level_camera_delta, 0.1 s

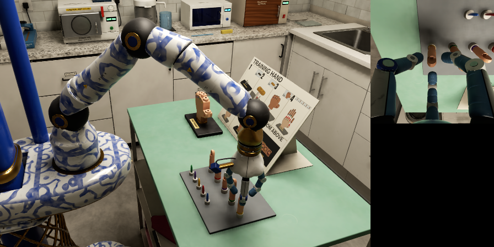R 163 625 662, 0 100 0, 19 0 98, 37, tips 0 -26 146, 23 13 147, -23 14 147. Base. Camera 715, 0 52 86, 100 -1 0

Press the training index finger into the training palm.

R500516500500500500485t500504499i494497498m506496498 B500500500
